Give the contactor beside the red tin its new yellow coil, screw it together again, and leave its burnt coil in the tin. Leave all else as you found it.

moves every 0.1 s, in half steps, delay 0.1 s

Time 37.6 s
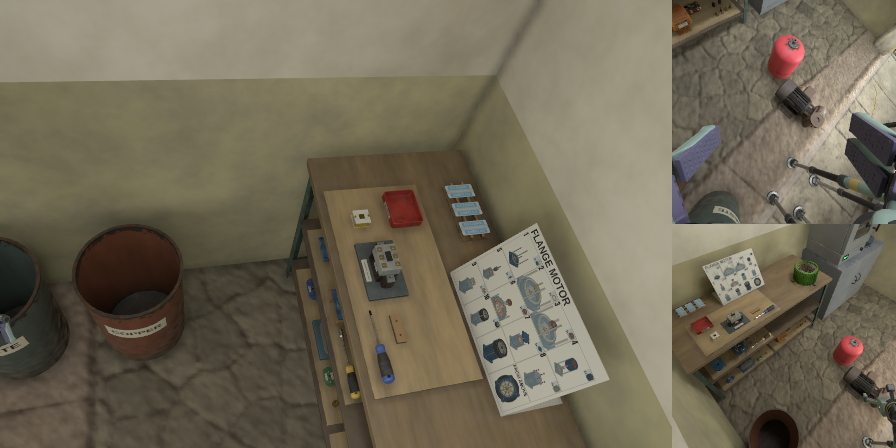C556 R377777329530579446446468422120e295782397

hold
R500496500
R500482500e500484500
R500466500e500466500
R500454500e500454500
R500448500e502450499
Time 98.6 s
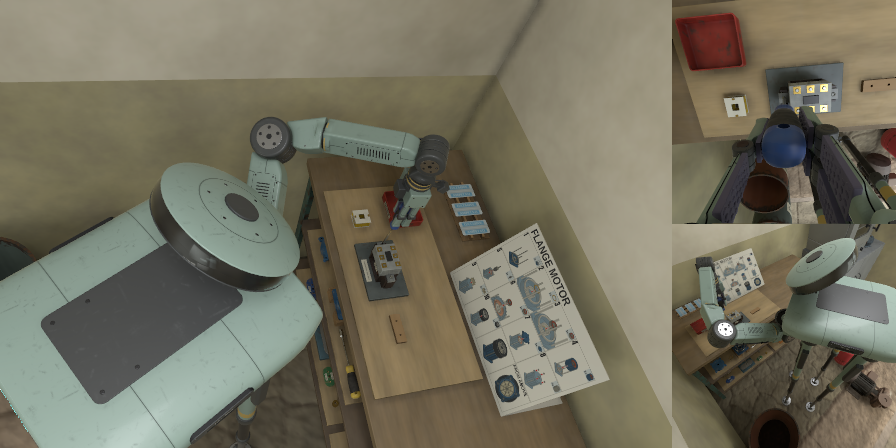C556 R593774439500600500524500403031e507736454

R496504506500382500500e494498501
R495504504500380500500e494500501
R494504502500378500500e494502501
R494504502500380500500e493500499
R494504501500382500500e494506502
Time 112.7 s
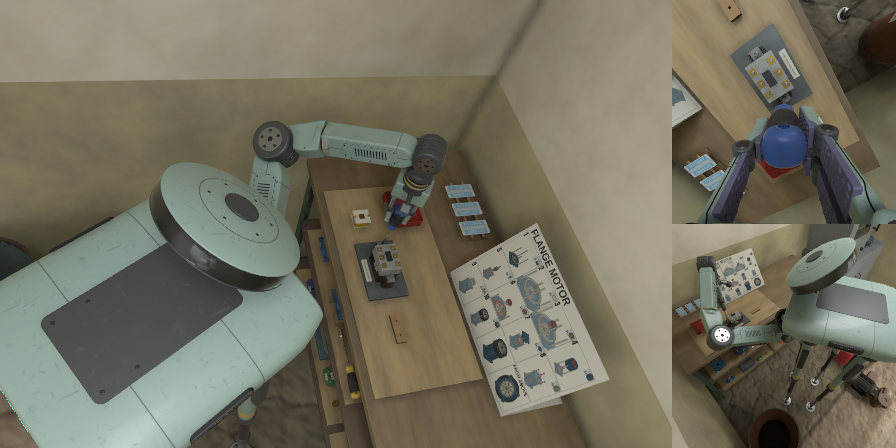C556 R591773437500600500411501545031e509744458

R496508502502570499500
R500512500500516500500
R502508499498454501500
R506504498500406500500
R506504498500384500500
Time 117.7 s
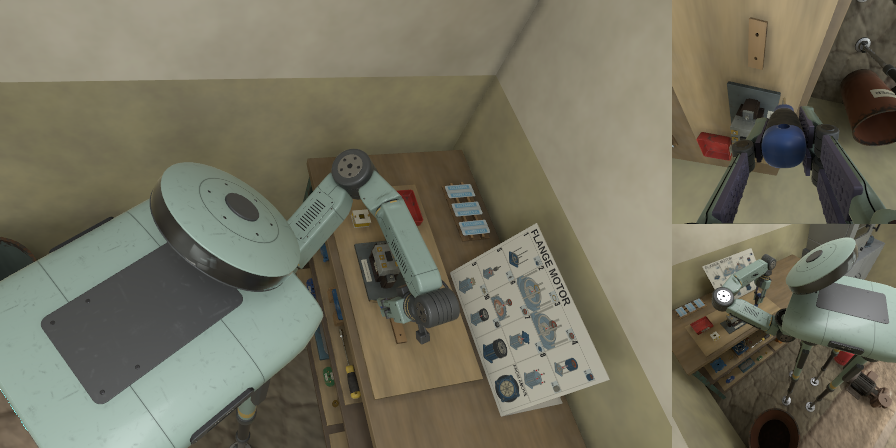C556 R588786381491591540409509460031e555737438

R508546462509510505500
R510550457504504498500
R511556450493502494500
R511562445485504491500
R510572448481506491500
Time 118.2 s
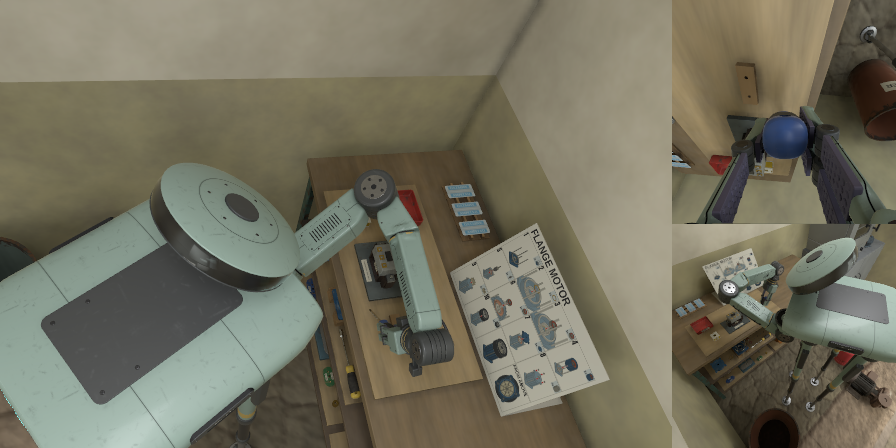C556 R591802368493589545404506473032e568740427

R509576455479506492500
R507572466479506492500
R506562478482506494500
R503552486486506497500
R501540491490504498500
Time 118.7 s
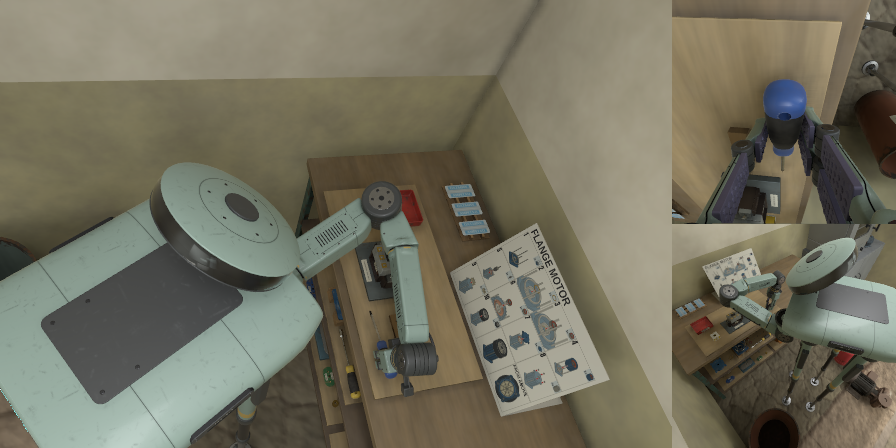C556 R593819358501595531403509477032e574750427

R500524496
hold
hold
R500502500500500500517
hold
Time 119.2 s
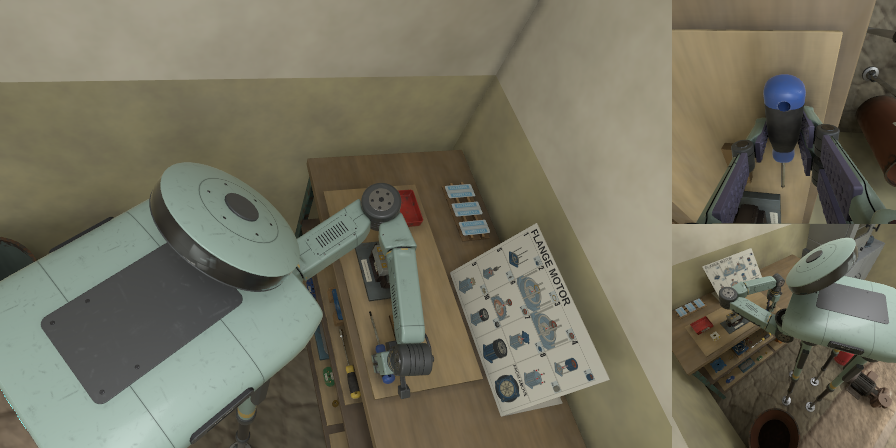C556 R593824357502596527403508478031e574754429

hold
hold
hold
R500500500
hold
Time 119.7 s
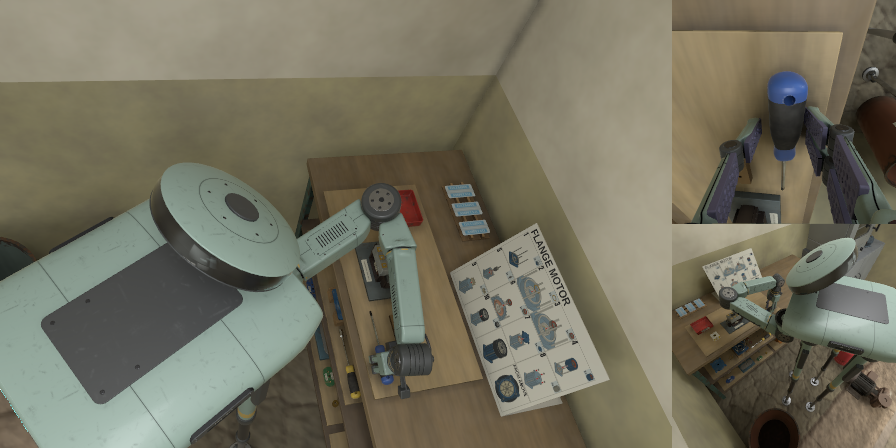C556 R593824357502596527403509478048e574754429

hold
R500460500
R501422506497500499528
R500412530486500497500
R501426558475500498500e418512589
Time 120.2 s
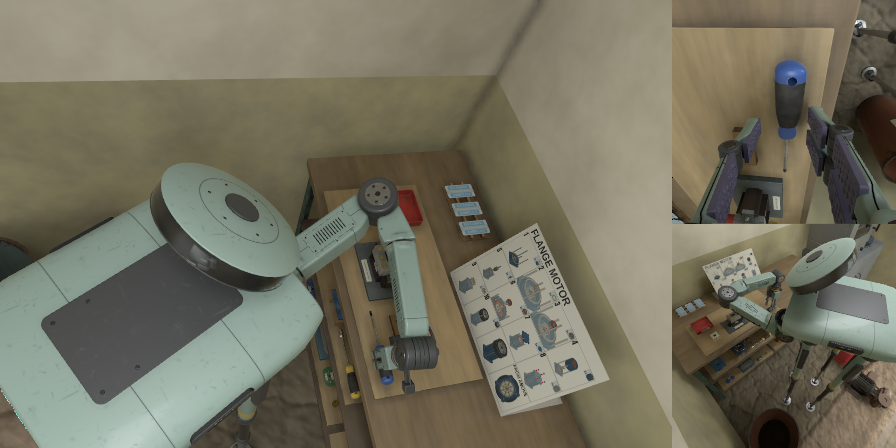C556 R593814358503597525403509478051e572750429

R502436577471500497500e403536600
R503446579471502497500e389528593
R503458584468502496500e376524581
R502470591468500496500
R501484595468500496500
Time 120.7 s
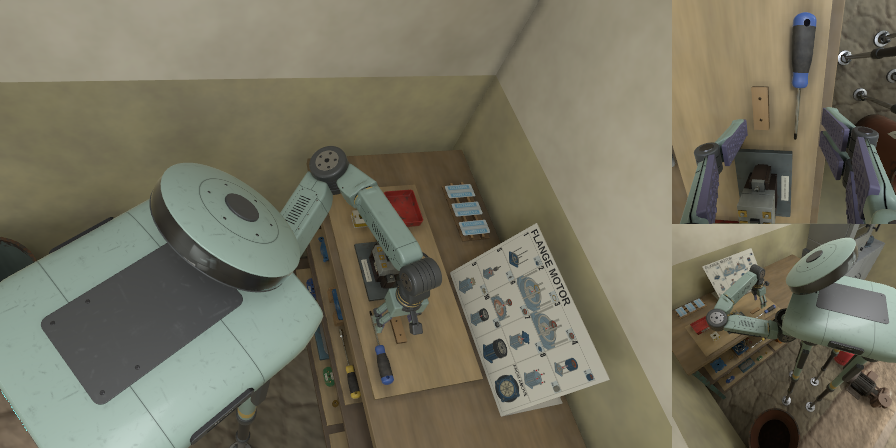C556 R593799379507600497403506477077e544756453

R504494596471502497500
R503500599471502497500
R501502595471502497500
R503504599470500495500e421556514
R504506601470500495500e429540506
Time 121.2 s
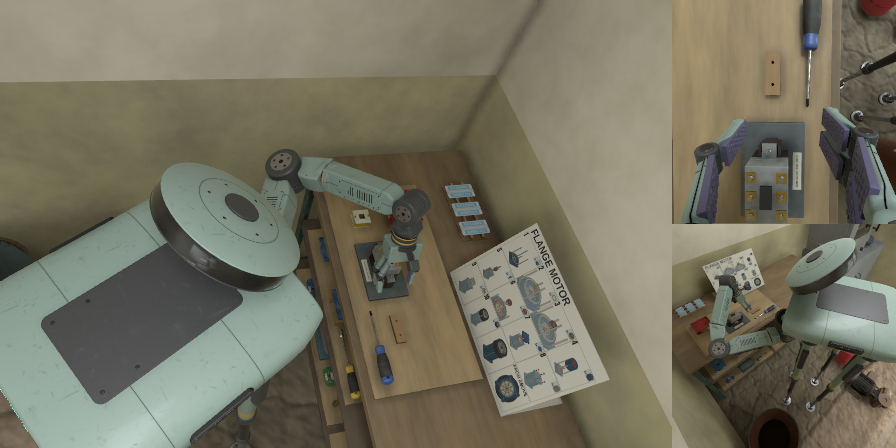C556 R594797405510594467403502478077e519777464

R503506603470500495500e444542502
R503508594471502497500e469546498
R502508556482502499500e484530498
R501504517
hold
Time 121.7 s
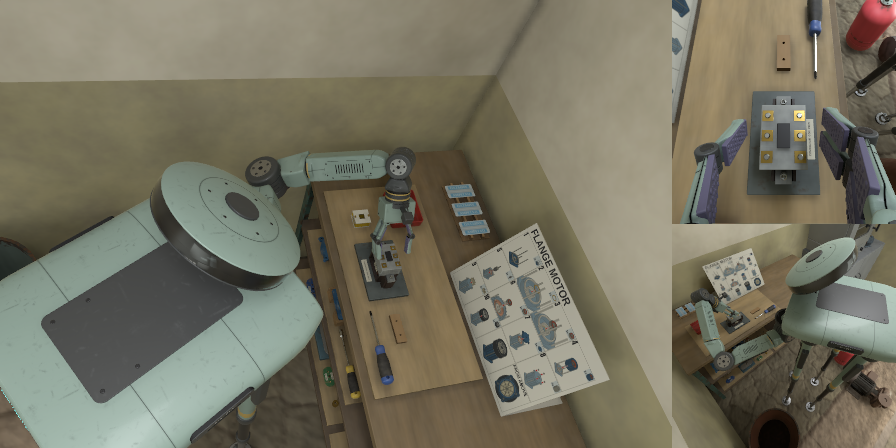C556 R594799427512583446402500478077e506788465

hold
hold
hold
R503532501
R503562501
R501558502
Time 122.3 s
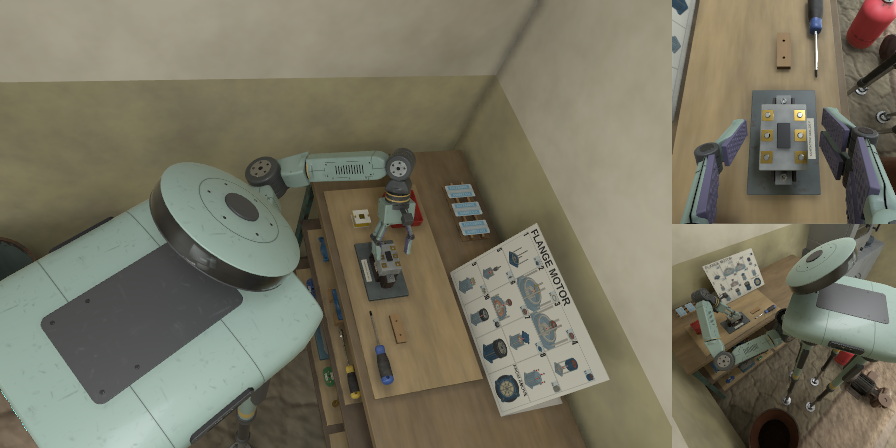C556 R594802427512584447402500478077e506790465

R500534500
R500514500
R500504500
hold
R500500500500500500472
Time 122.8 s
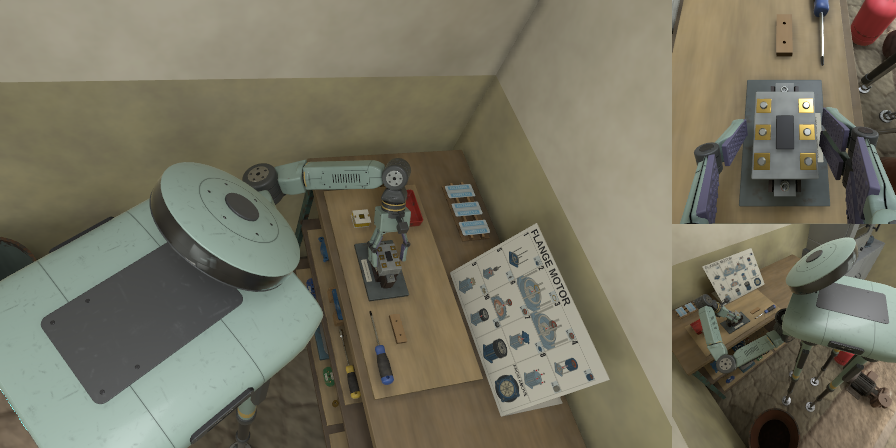C556 R595810427512584447402500478077e504795464

hold
hold
hold
hold
hold
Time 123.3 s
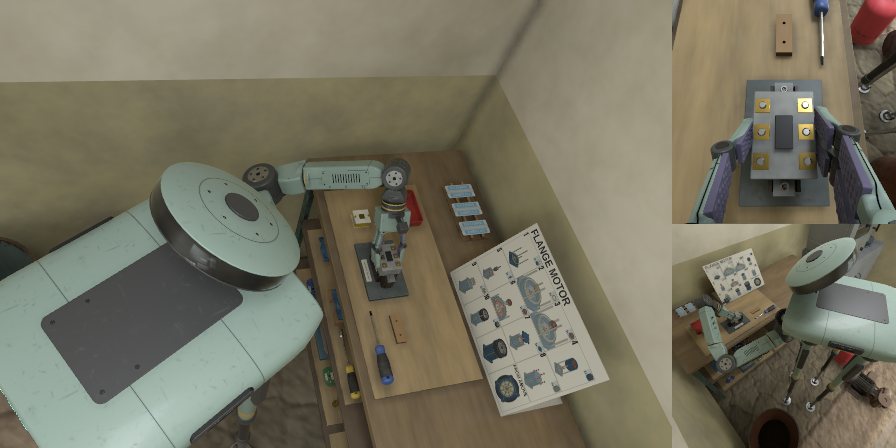C556 R594810427512584447402500478058e504795464

hold
hold
hold
hold
R500496500
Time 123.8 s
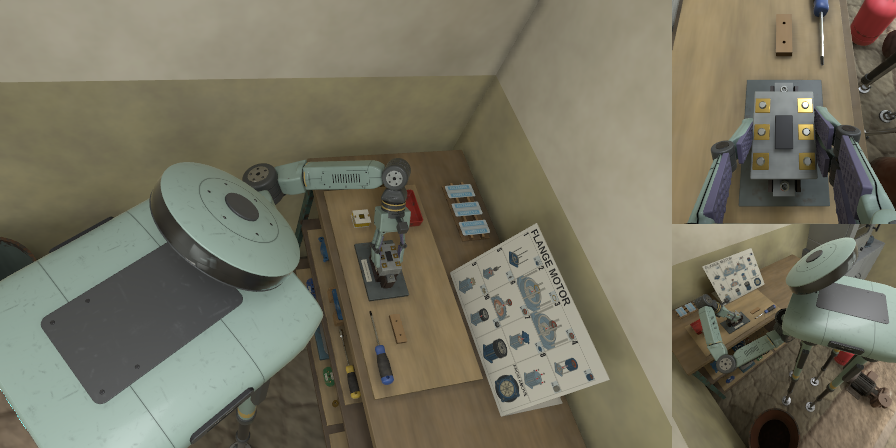C556 R594810427512584447402500478058e504795464

R500492500
R500488500
R500488500
R500492500
hold
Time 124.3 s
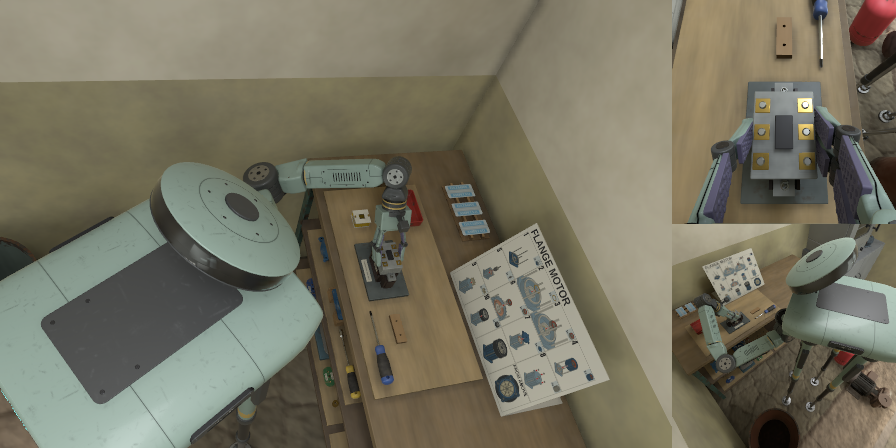C556 R594808427512584447402500478058e505794464

R500498500
hold
R500496500
R500480500
R507466501
R539474510
R572492517
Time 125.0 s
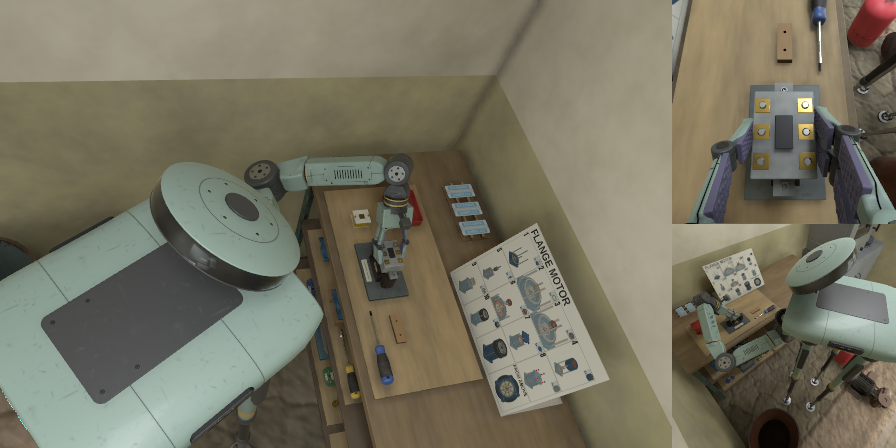C556 R595804427512584447402500478058e506791464

R588502519
R591506520
R579518517
R567538515
R553562512
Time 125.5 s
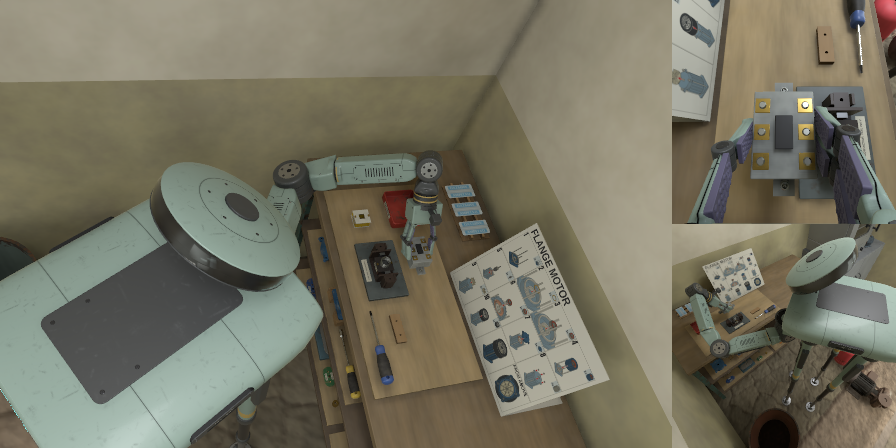C556 R616805432511584447402499479058e525786463

R536574509
R519564505
R506544504
R498526501
R498518501
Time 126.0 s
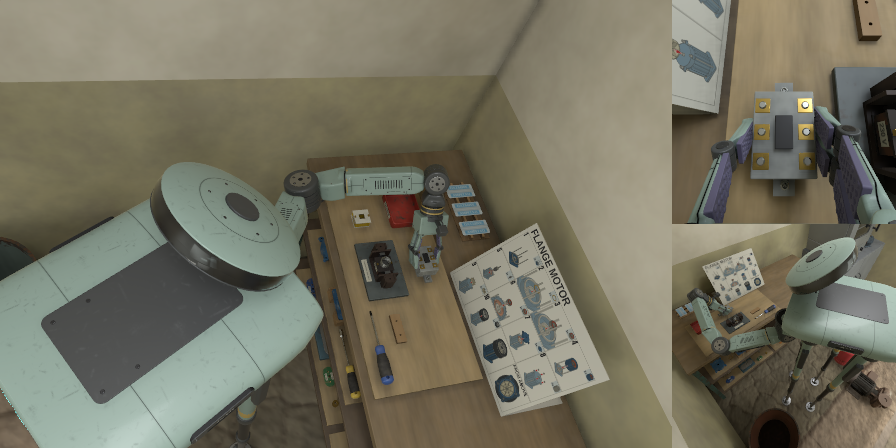C556 R625821434512584447402500478058e531793461

R500512500
R500504500
hold
hold
R500500500500500500512
hold
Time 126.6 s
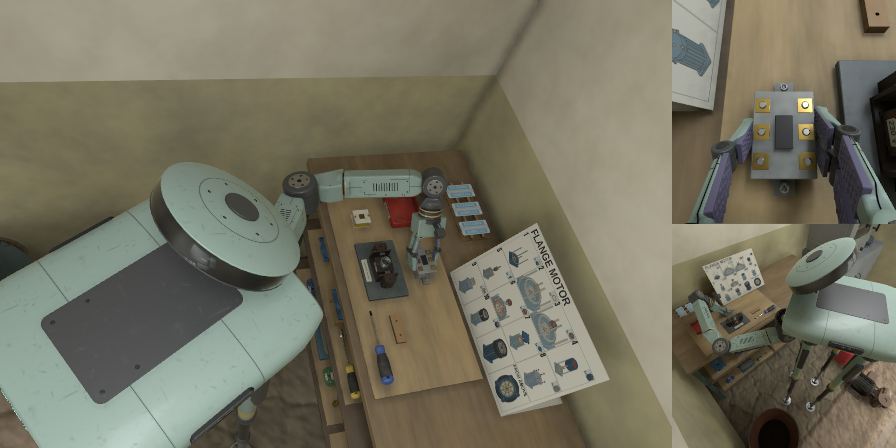C556 R625823434512584447402500478058e530794461

hold
hold
hold
hold
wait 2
R500478500
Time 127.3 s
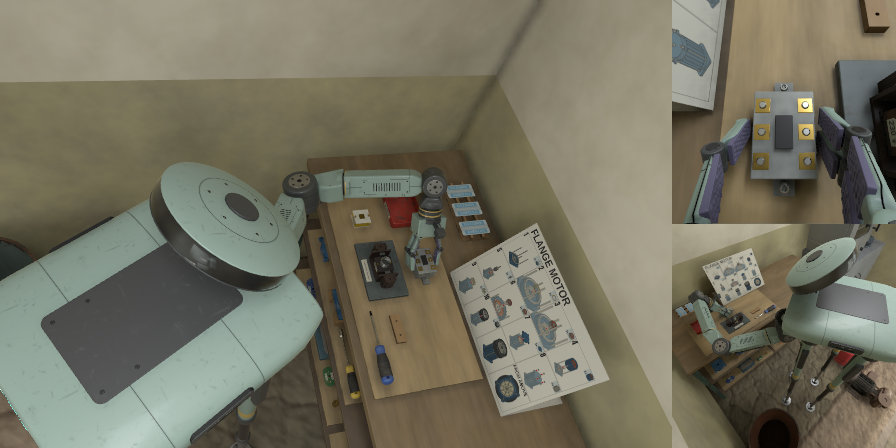C556 R625823434512584447402500478070e530794461

R500454500
R499432498
R493424499503500501475
R459438491512500502500
R426458484521500504500
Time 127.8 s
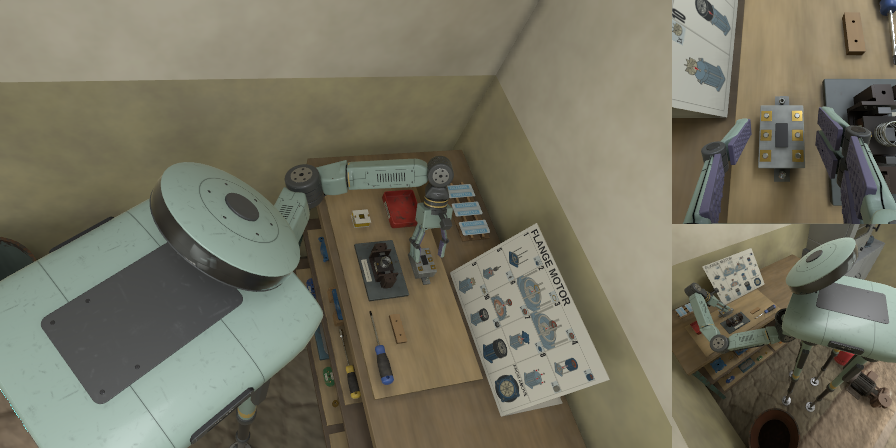C556 R624809433512585449402500478067e531787461

R410480482525500507500
R410494482524500505500e426464514
R407506481524500505500e415450510
R410510482523500508500
R443508489513500505500
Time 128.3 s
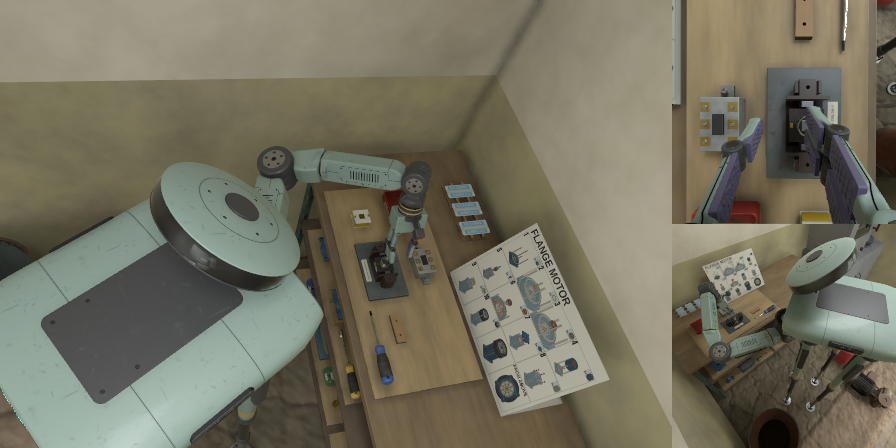C556 R599805428508595470403501478045e512777465

R479504496
hold
hold
R500520500
R500538500499500503500
